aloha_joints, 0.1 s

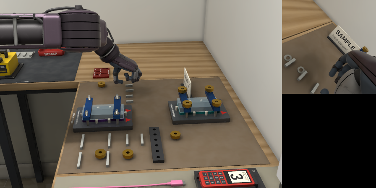R joints 91 29 -111 102 47 -72 102, 548 -70 51, 0 2 -100, 97 -25 0, 15, tips 15 20 91, 14 59 92, 5 37 62, -8 34 55, -18 32 50. Torso joints 617. Base. Camera 191 -968 537, 36 80 -48, 91 -42 -2
[1.594, 0.500, -1.945, 1.782, 0.828, -1.253, 1.783, 0.19, 0.015, 0.020, 0.091, 0.014, 0.059, 0.092, 0.005, 0.037, 0.062, -0.008, 0.034, 0.055, -0.018, 0.032, 0.050, 0.617, 0.000, 0.000, 0.000]

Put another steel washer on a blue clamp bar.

[1.593, 0.332, -1.993, 1.600, 0.913, -1.305, 1.917, 0.19, 0.015, 0.019, 0.091, 0.014, 0.059, 0.092, 0.005, 0.037, 0.062, -0.008, 0.034, 0.055, -0.018, 0.032, 0.049, 0.617, 0.000, 0.000, 0.000]
